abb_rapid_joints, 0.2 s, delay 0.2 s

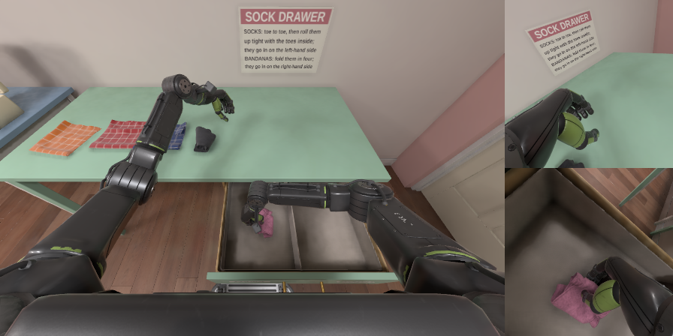R joints 54 17 -95 90 56 -69 -8, 348 -28 29, -3 -50 -86, 5 86 -51, 11, tips 16 38 122, 21 64 125, 4 64 124, -12 63 122, -27 64 109. L joints 60 14 -27 61 53 -67 0, 683 97 319, 4 -37 -93, -92 36 -18, 29, tips 15 -25 124, 21 -69 125, 4 -69 126, -13 -70 122, -28 -71 109. Torso joints 397. Base. Head 0 52. Camera 98 1 721, 61 0 -79, 0 -100 0
T_ROB_R: MoveAbsJ [54.3,17.1,-95.2,89.6,55.7,-69.0,-8.1], vmax, fine, tool0;
T_ROB_R: g_MoveTo 11.3;
T_ROB_R: Set_thumb [16.2,37.9,121.8];
T_ROB_R: Set_index [20.8,64.1,124.7];
T_ROB_R: Set_middle [4.1,64.3,123.9];
T_ROB_R: Set_ring [-12.3,63.4,121.9];
T_ROB_R: Set_little [-27.4,64.0,109.2];
T_ROB_L: MoveAbsJ [59.8,14.1,-26.5,61.4,53.4,-66.7,0.1], vmax, fine, tool0;
T_ROB_L: g_MoveTo 29.2;
T_ROB_L: Set_thumb [14.6,-24.8,124.2];
T_ROB_L: Set_index [21.5,-68.7,125.1];
T_ROB_L: Set_middle [4.0,-69.3,125.6];
T_ROB_L: Set_ring [-12.7,-69.6,121.6];
T_ROB_L: Set_little [-27.7,-71.4,109.2];
Set_torso [397.4];
Set_base [0.0,0.0,0.0];
Set_head [0.0,52.0];

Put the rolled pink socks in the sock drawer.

T_ROB_R: MoveAbsJ [54.5,15.8,-95.8,88.2,55.8,-71.1,-7.7], vmax, fine, tool0;
T_ROB_R: g_MoveTo 0.0;
T_ROB_R: Set_thumb [18.7,62.4,110.8];
T_ROB_R: Set_index [20.1,46.7,118.7];
T_ROB_R: Set_middle [4.3,58.1,121.8];
T_ROB_R: Set_ring [-12.9,60.0,121.5];
T_ROB_R: Set_little [-27.4,61.7,109.2];
T_ROB_L: Set_thumb [14.8,-25.3,124.3];
T_ROB_L: Set_index [21.4,-68.8,125.1];
T_ROB_L: Set_middle [4.1,-68.5,125.5];
T_ROB_L: Set_little [-27.7,-71.0,109.2];
